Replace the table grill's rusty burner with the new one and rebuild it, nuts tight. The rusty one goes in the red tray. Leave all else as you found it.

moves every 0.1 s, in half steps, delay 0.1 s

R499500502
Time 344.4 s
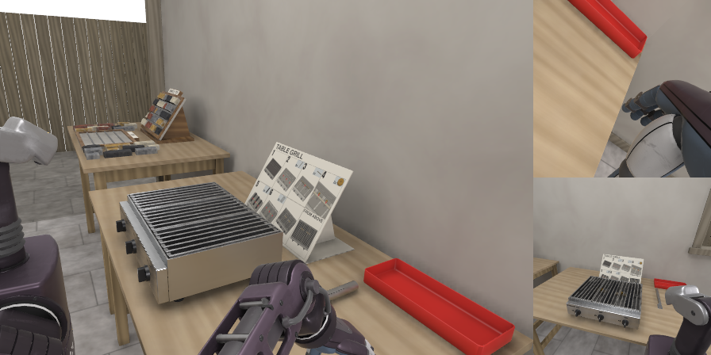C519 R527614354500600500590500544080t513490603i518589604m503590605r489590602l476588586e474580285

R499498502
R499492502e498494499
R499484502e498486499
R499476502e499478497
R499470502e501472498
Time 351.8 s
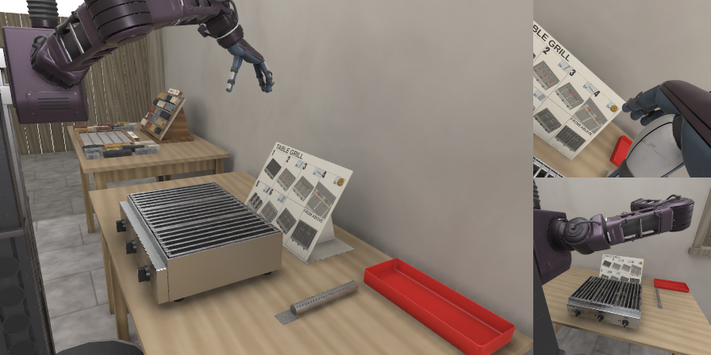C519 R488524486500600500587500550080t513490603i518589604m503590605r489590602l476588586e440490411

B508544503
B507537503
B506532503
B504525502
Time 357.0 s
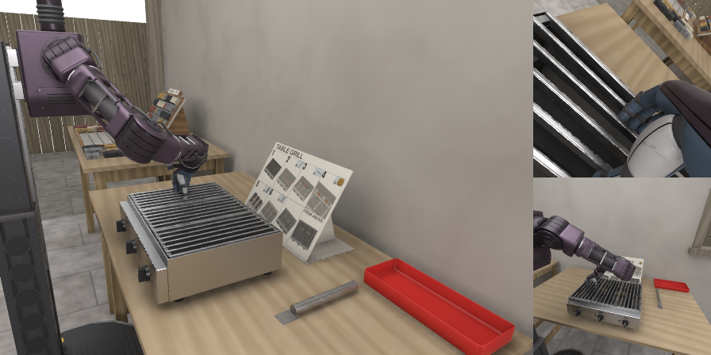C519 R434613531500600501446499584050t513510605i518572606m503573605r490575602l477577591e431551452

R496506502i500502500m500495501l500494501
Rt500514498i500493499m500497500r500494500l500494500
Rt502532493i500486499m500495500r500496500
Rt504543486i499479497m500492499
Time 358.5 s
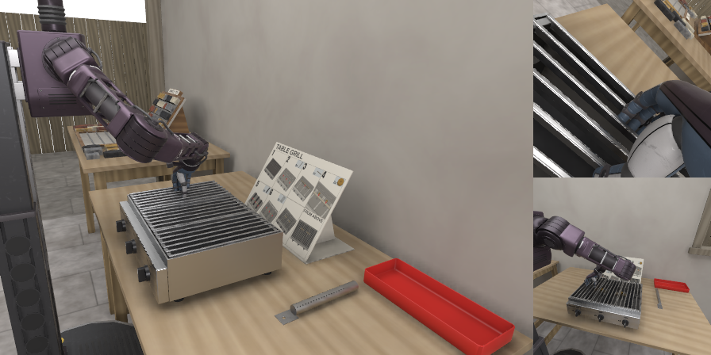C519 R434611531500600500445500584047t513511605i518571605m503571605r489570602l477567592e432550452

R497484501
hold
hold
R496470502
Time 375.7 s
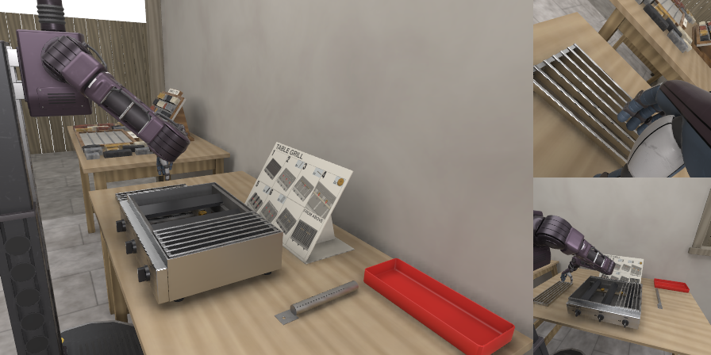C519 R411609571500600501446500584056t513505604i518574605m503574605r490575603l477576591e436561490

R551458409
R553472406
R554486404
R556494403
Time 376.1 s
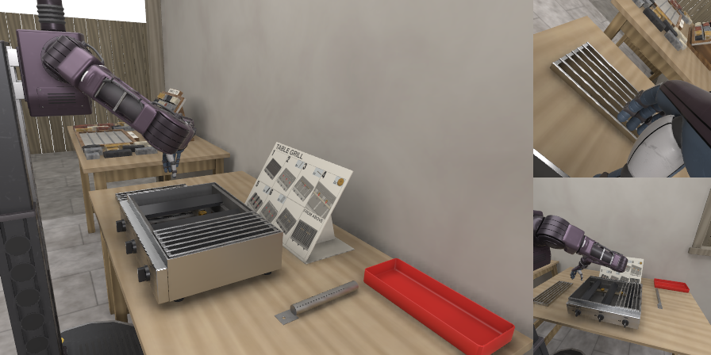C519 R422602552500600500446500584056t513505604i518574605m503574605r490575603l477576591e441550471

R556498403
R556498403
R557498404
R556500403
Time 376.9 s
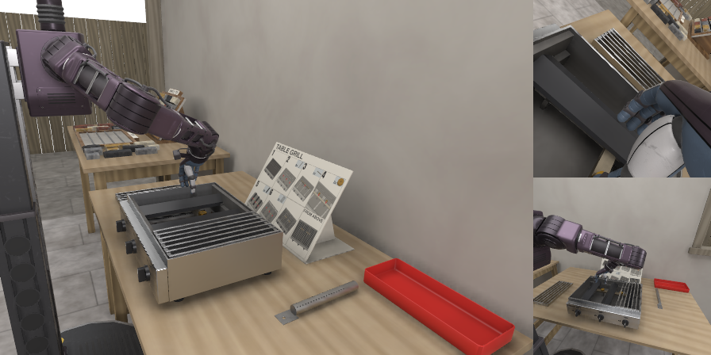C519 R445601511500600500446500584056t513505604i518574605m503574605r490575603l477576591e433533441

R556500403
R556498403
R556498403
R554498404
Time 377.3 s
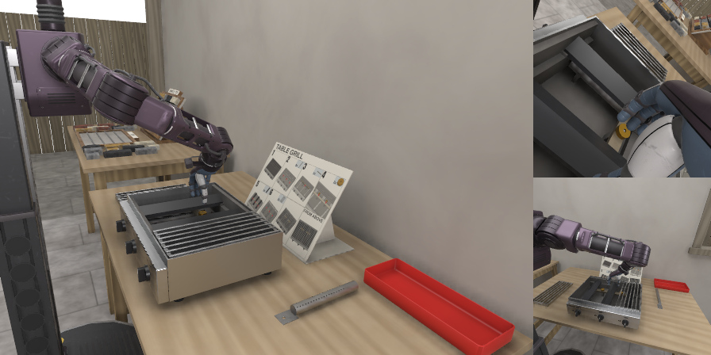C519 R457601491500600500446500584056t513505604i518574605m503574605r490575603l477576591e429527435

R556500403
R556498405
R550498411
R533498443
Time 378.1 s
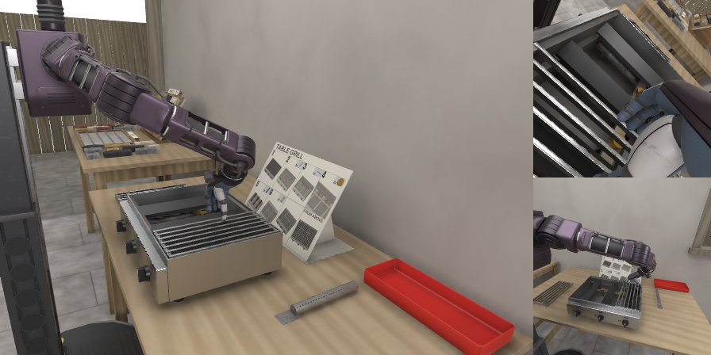C519 R472600466500600500446500584056t513505604i518574605m503574605r490575603l477576592e430527436

R497520501
R499552502
R498570503
R498562503
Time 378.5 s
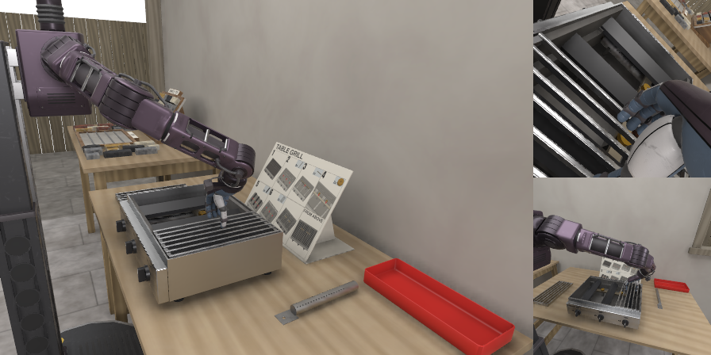C519 R472607466500600500446500584056t513505604i518574605m503574605r490575603l477576591e431530438

R496538502
R496516502
hold
Rt500506500i500494500m500495500r500496500l500495500
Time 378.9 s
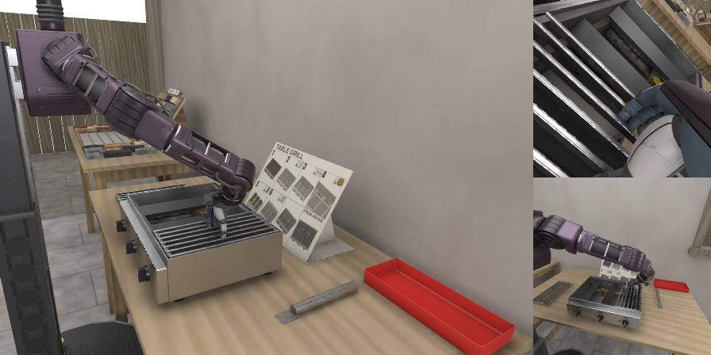C519 R472613466500600501446499584055t513505604i518574605m503572605r490575603l477576592e432535441

Rl500495500
Ri500494500r500496500l500496500
Rt500507500m500499500r500493500l500496499
Rt501523497i500489500m501495500
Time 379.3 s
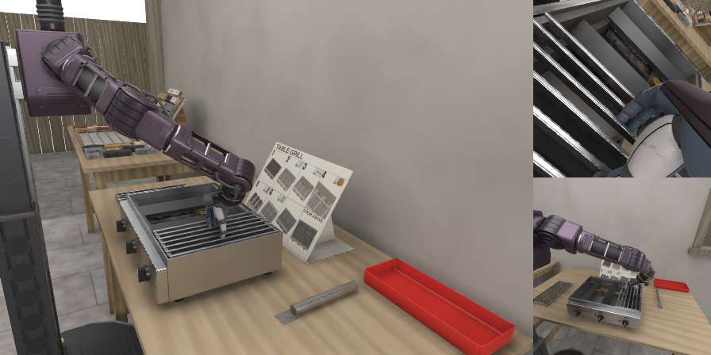C519 R471613466500600501446499584050t513507604i518570605m503570605r490571603l477568593e432535441

Rt503537491i499482498m501491499
Rt503541487i499479496m501489498r500495499
Rt503541486i499477495m500488498r500494499l500499499
hold
Rl500499500
hold
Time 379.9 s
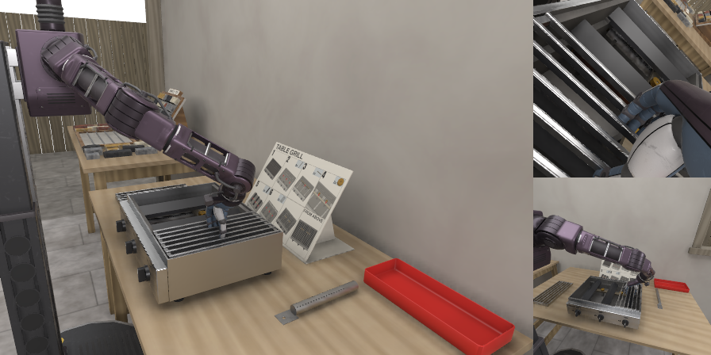C519 R472613466500600501445499584047t513510604i517569605m503569605r489569602l477565592e432535441

hold
R499498502
R499490502
R499480502
R498470503
R498472503
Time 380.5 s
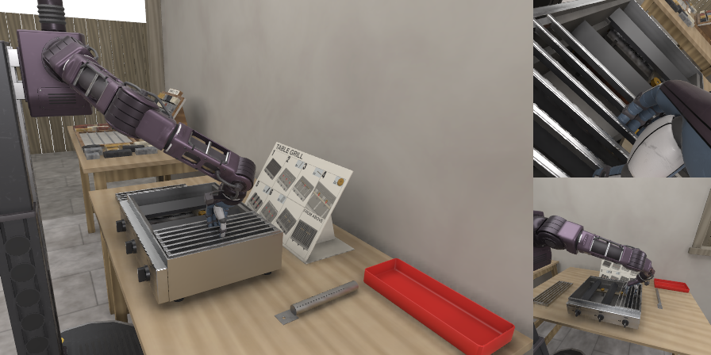C519 R472612466499600500445500584047t513510605i517569605m503569605r489569602l477565592e431534440

hold
R496482502
hold
hold
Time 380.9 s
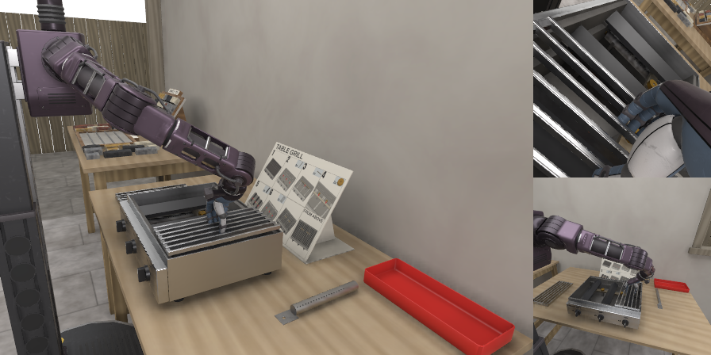C519 R472609466500600500446500584047t513510605i517569605m503569605r489569602l477565592e431533439

hold
hold
hold
R495490504
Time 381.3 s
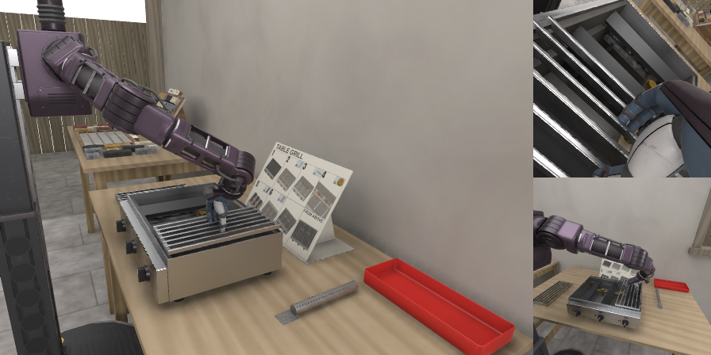C519 R472609466500600500446500584047t513510605i517569605m503569605r489569602l477565592e431532439

hold
hold
hold
R496470502t501540486r501494499
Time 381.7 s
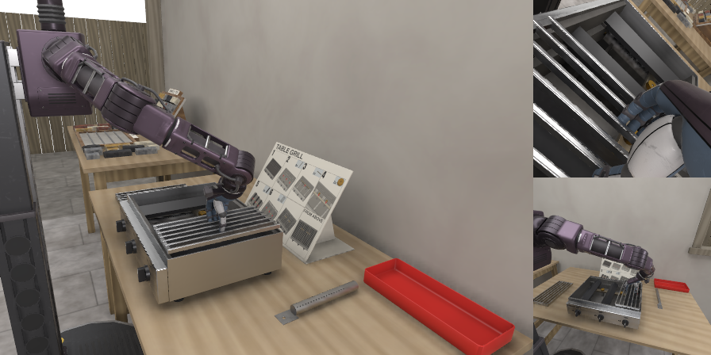C519 R472609466500600500446500584047t513510605i517569605m503569605r489569602l477565592e431532439

R494448506
R483442527
R468452551
R456470571
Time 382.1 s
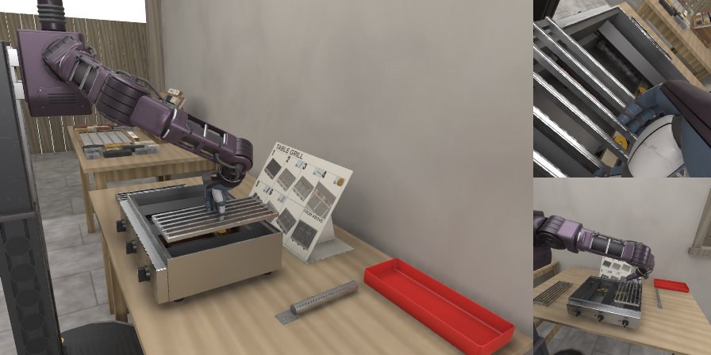C519 R470601470500600500445500584047t513510604i517569605m503569605r489569602l477565592e429528436

R449484582
R448492588
R448494588
R447494589
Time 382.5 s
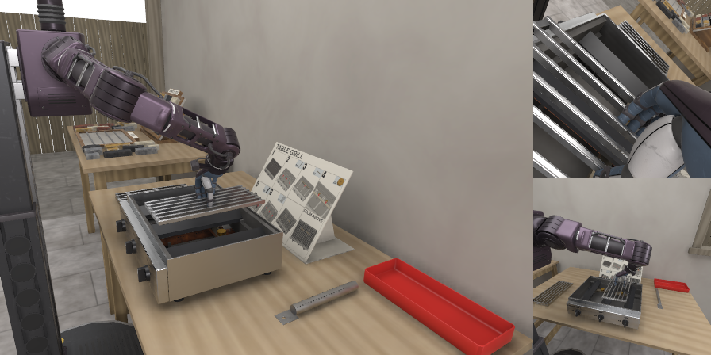C519 R460600486500600499446501584047t512510604i517569605m503569605r490569602l477565592e428525434

R446492591e512512515
R447490589e516512519
R445492588e517518522
R446492587e518524528
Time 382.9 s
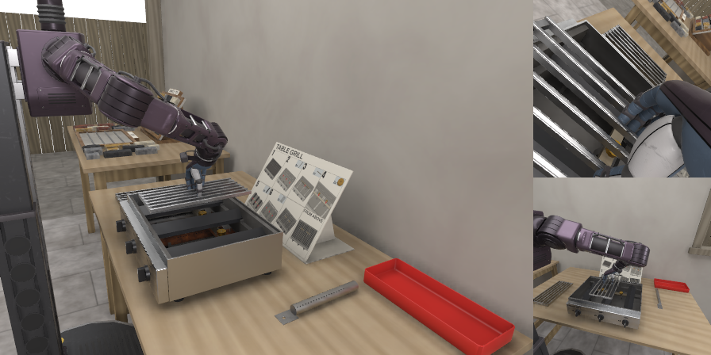C519 R450600504500600499446501584047t512510604i517569605m503569605r490569602l477565592e430528437

R446492587e519528533
R448490588e522530540
R446492587e524530545
R447492589e524534552
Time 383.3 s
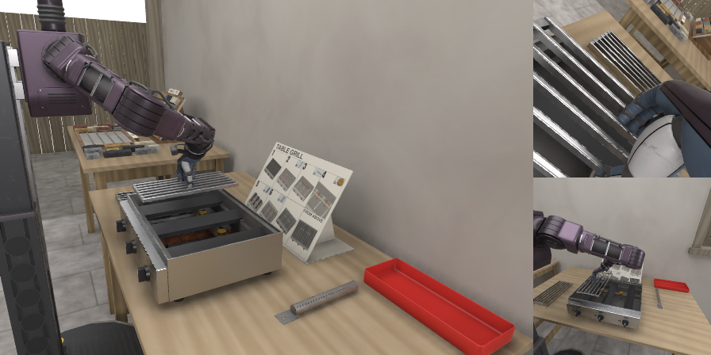C519 R439600522500600499446501584047t512510604i517569605m503569605r490569602l477565592e434534444

R447492589e523536559
R446492587e520536562
R446492587e519536568
R446492587e516536573
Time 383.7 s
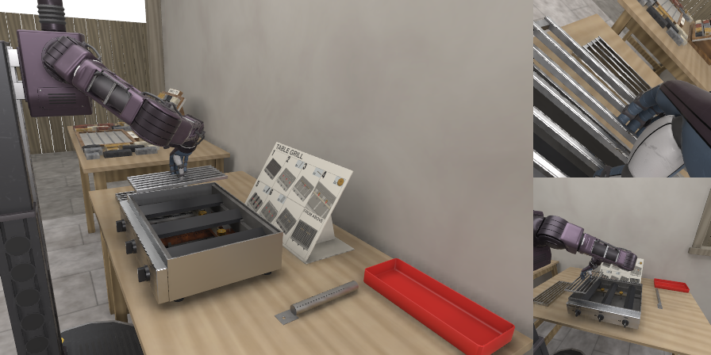C519 R429600540500600499446501584047t512510604i517569605m503569605r490569602l477565592e439542456

R445492588e513536578
R445492588e509532583
R446494587
R447504585
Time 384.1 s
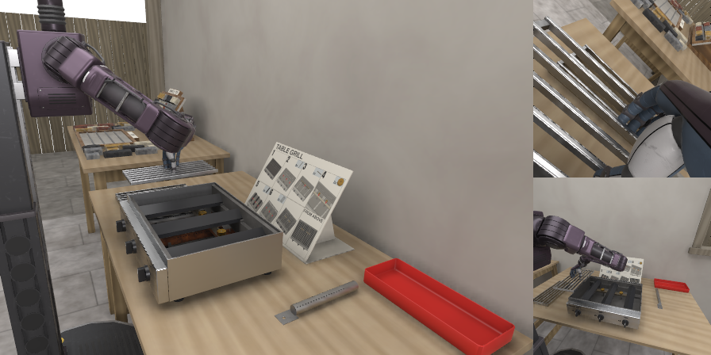C519 R418600558500600499446500584047t512510604i517569605m503569605r490569602l477565592e442550473

R448516583
R449528579
R452536578
R453542577
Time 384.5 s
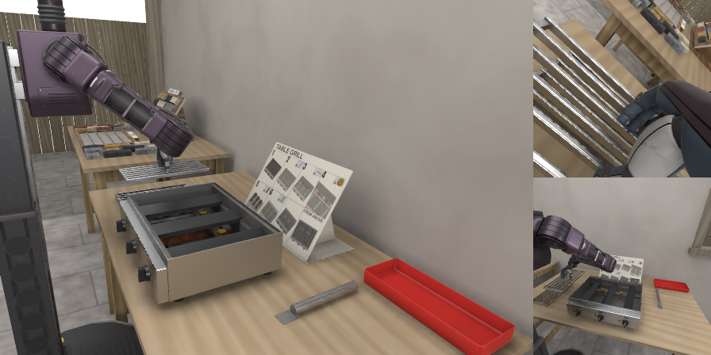C519 R409605575500600499446500584047t512510604i517569605m503569605r490569602l477565592e439557491

R454544575
R453544572
R452544574
R453544572
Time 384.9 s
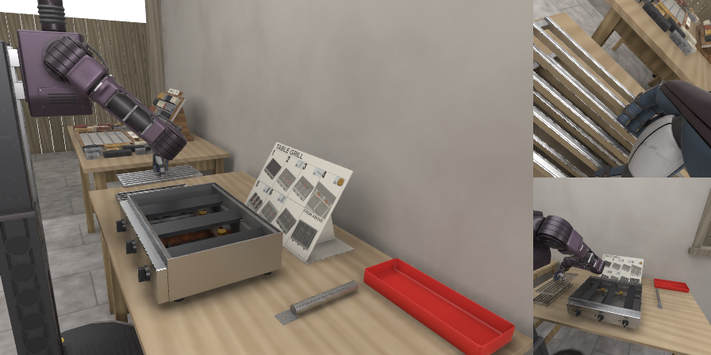C519 R400616590499600499446500584047t512510604i517569605m503569605r490569602l477565592e431564507

R458544568
R467548550
R479548530
R491544511
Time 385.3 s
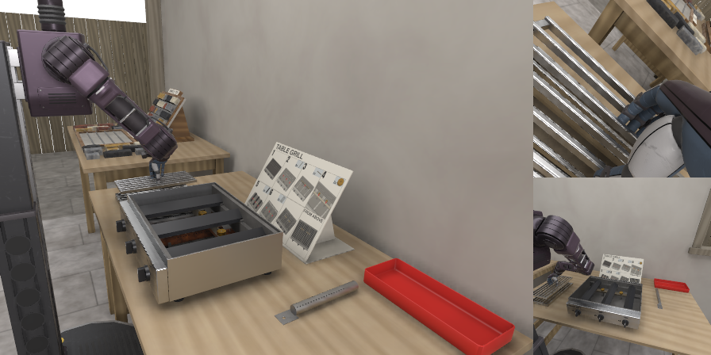C519 R392627603500600499446501584047t512510604i517569605m503569605r490569602l477565592e421568520

R496538502
R498532499
R498526499
R498512499
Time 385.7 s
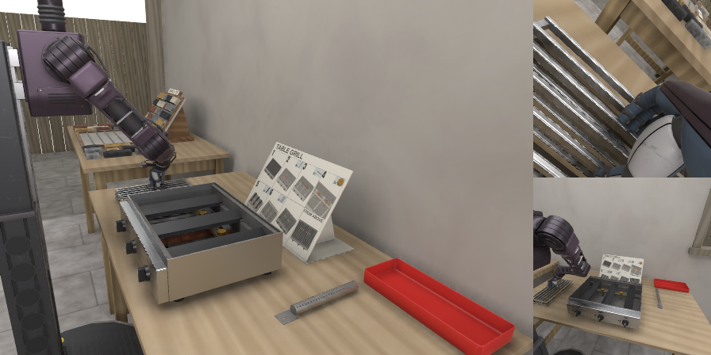C519 R392636604499600500446500584047t512510604i517569605m503569605r490569602l477565592e415570524

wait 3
R498494499
hold
R499494497
hold
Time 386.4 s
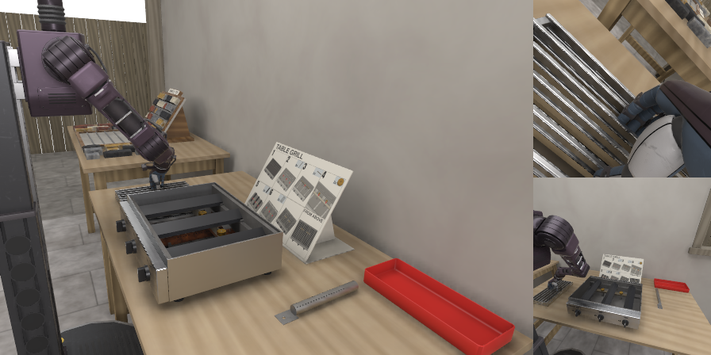C519 R391637604500600500446500584047t512510604i517569605m503569605r490569602l477565592e414570524

hold
R498494499
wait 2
R498500499t501522496i501488499m500494499r500497500
Rt501500500i500499500m500499500r500499500
Rt500498500i500502500m500502500r500502500l500502500
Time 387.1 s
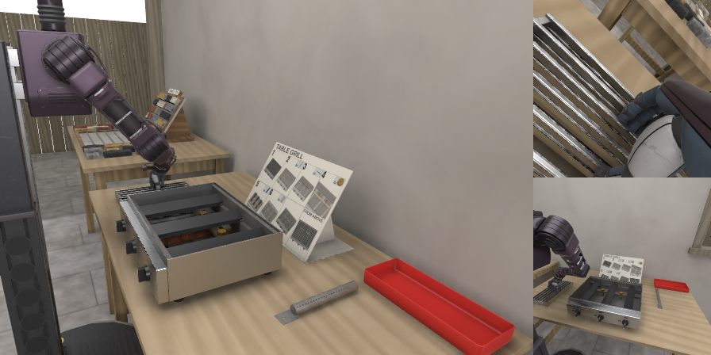C519 R392638603499600500446499584047t512509604i517570605m503569605r489569602l477565592e414571524

Rt500496500i499504500m500504500r500504500l500505500
Rt500491499i500508500m500509500r500509500l500509500
Rt500494499m501509500r500505500
Rt500498500i501501500m501509500r500501500
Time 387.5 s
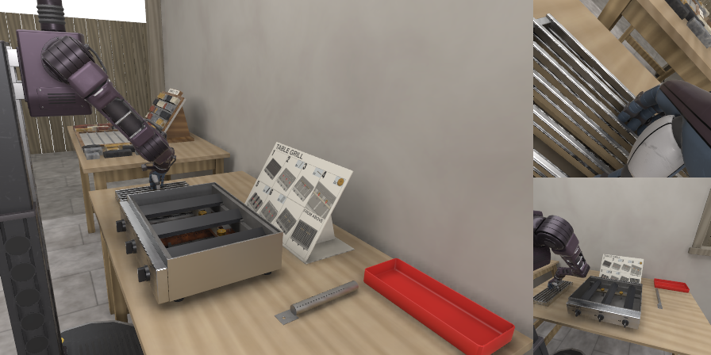C519 R392637603500600500446500584058t512504604i517576606m502573605r489576603l477572592e414570524

Rt500501500i501496500m501503500l500502499
Rt500508500i500497500m501499500
Rt501517499i500493500m500495500
R500478496t500499500i500499500m500500501l500501500
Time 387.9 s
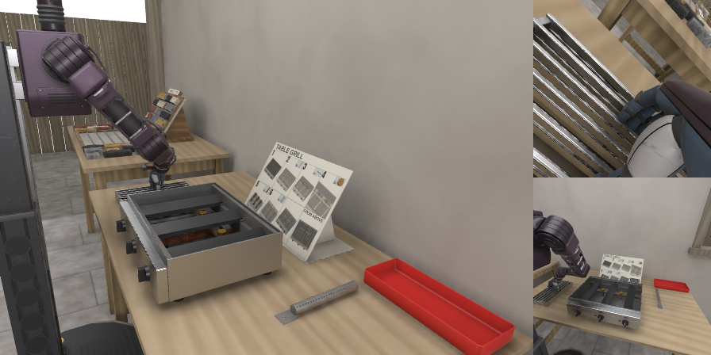C519 R392637603500600500446500584053t513508604i517574605m503573605r489575603l477575591e414571523

R506436487t500495500m500501500
R521414466t500493500i500501500m500501500e563478455
R538426434t500497500
R552442412
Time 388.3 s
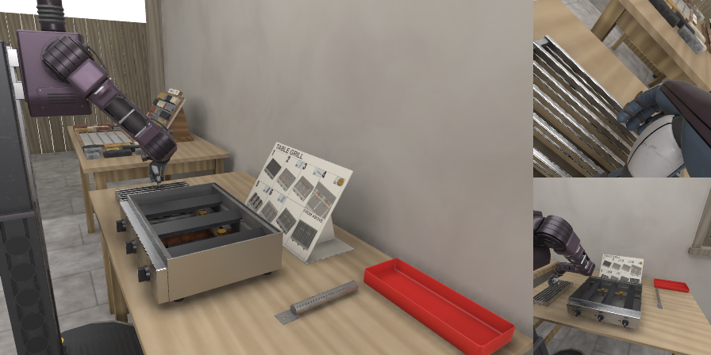C519 R394625599500600500446500584056t513505604i518574606m503574605r489575603l477576591e421568519

R554450404
R553452406
R552452408
R555450407
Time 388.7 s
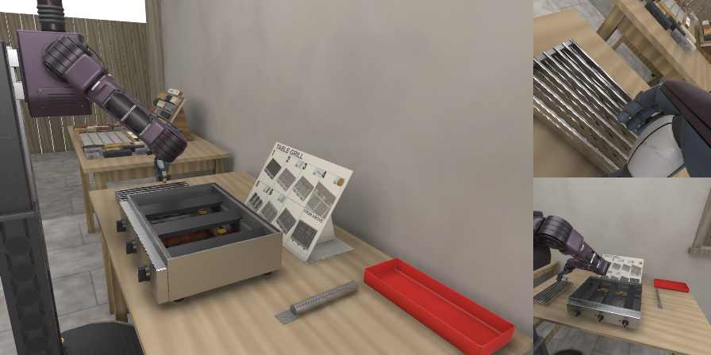C519 R406615579500600501446500584057t513505604i517574606m503574605r489575603l477576591e433564499

R553452406
R556460403t500493500i500507500m500507500r500506500l500506498
R557470401
R557482401499504502500
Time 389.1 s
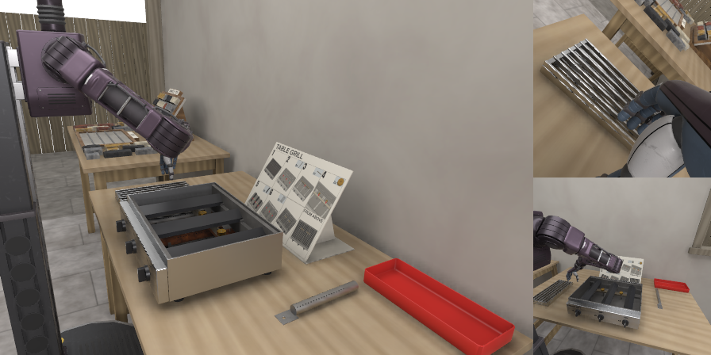C519 R417606560500600500446500584063t512501605i517578606m503577606r489578603l477579590e440555479

R559492400
R560500396497506501500
R559502398498506499500
R545502420
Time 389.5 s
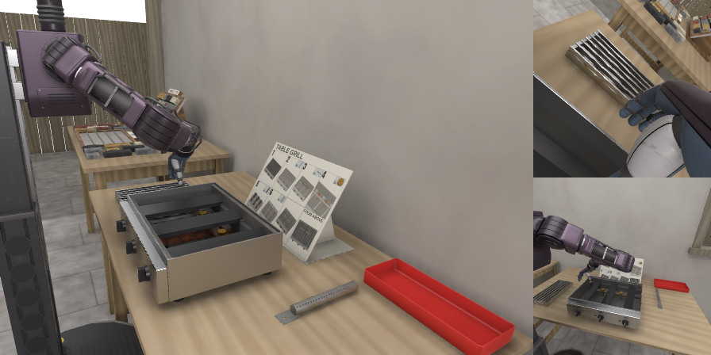C519 R429604539500600500449500586070t512498604i517581606m503580605r489581603l477582589e439545459

R521500462500502500500
R505500491
hold
hold
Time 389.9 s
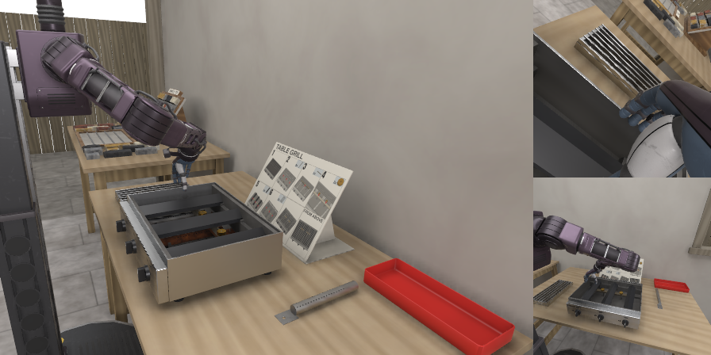C519 R434604531500600500450499586070t512497604i517581606m503581605r489581603l477582589e436541450

hold
hold
R499534502
R499568502e498524518
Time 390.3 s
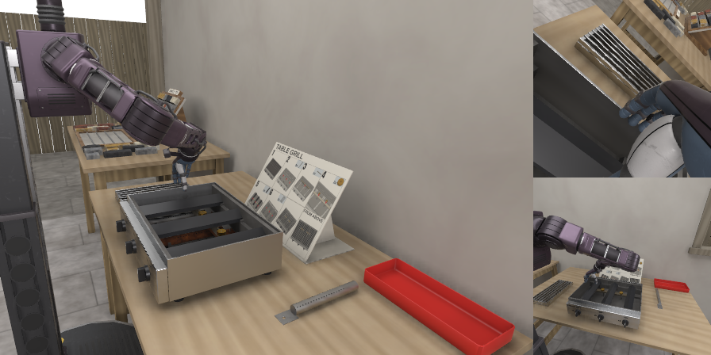C519 R434605531500600500450500586070t512497604i517581606m503581605r489581603l477582589e436541450

R496574502
R499562502
R497552501
R497542501
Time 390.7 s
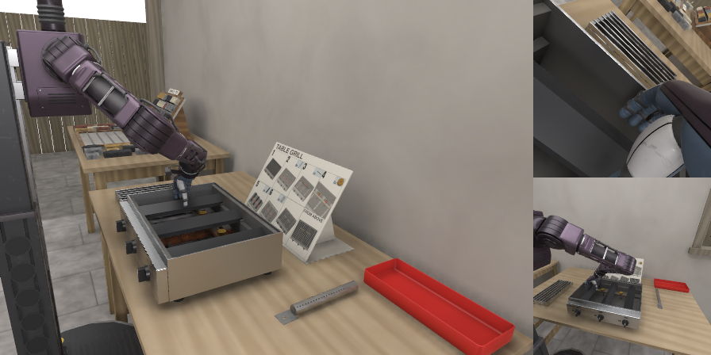C519 R434619531499600500450500586070t512497604i517581606m503581605r489581603l477582589e436546454

R497526501
R499508502
hold
Rt500506500i500496500m500495500r500496500l500497501
hold
